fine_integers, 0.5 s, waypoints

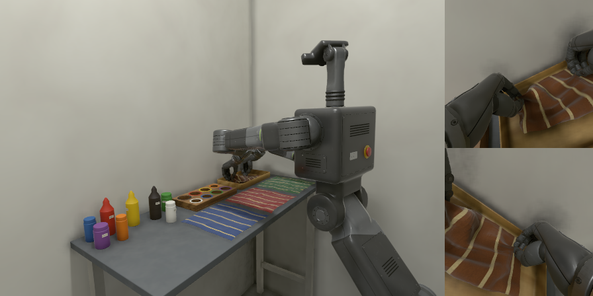R 681 -213 18, 5 6 -100, 97 23 7, 0, tips 16 44 121, 21 56 124, 4 58 123, -12 57 122, -27 59 109. L 625 -47 43, 14 -23 -96, -97 -23 -9, 0, tips 16 -46 121, 16 -59 126, 4 -54 123, -13 -51 122, -28 -53 110. Base. Camera -507 937 448, 77 -62 -16, -63 -77 -3
68115,-21257,1813,19433,24570,1221,0,1624,4418,12103,2100,5635,12398,438,5781,12326,-1227,5659,12182,-2741,5906,10930,62456,-4698,4270,23595,-18888,3891,0,1592,-4578,12139,1620,-5905,12584,384,-5379,12312,-1276,-5080,12190,-2761,-5279,10957,0,0,0

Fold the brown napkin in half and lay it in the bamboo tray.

68634,-21149,1662,19447,24584,1311,0,1842,6647,10963,1944,4023,11818,439,5253,12139,-1227,5459,12182,-2752,5529,10930,62762,-4647,4320,23589,-18892,3890,28,1889,-6920,10855,1967,-3815,11773,447,-4860,12061,-1277,-5151,12191,-2754,-5276,10958,-13,-3,0
